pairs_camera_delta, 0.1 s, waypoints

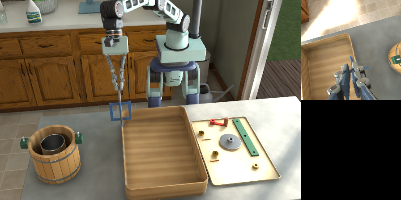R -123 -58 1166, 6 97 22, -99 9 -10, 6. Base. Camera 1092, 0 -79 -61

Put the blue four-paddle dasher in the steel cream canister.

position x=+0 y=+0 z=-1 rotation rx=+0.1 ry=-0.3 rz=+0.5 grip=-6 | base forward=+0 left=-6 turn_left=+0.0
